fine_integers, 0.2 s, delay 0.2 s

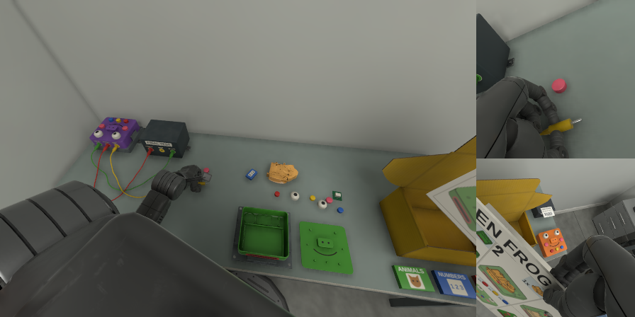R 318 -407 571, -19 12 -97, 84 -49 -23, 0, tips 16 40 124, 21 53 125, 5 51 124, -12 48 122, -27 51 108. L 314 358 6, 12 -16 -98, -81 -59 0, 0, tips 18 -35 106, 21 -56 107, 7 -45 63, -10 -42 57, -22 -41 51. Base. Head 30 52. Camera 55 36 664, 53 31 -79, 50 -87 0
31773,-40686,57115,-25489,-14619,1657,0,1601,4038,12398,2111,5302,12528,509,5098,12416,-1245,4843,12197,-2745,5090,10841,31353,35816,623,27056,-13813,2795,20,1757,-3497,10557,2054,-5576,10744,659,-4457,6346,-1023,-4205,5684,-2176,-4144,5128,0,0,0,5240,9066

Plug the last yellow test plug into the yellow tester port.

31756,-40689,57200,-25494,-14619,1670,0,1678,7138,10797,1894,3009,11335,469,4253,11961,-1170,4476,12021,-2753,5093,10840,28574,39886,6276,29255,-9251,3047,0,1876,-3997,10350,2042,-4999,10366,657,-4453,6317,-1014,-4264,5613,-2140,-4149,5091,1,2,0,5251,9067
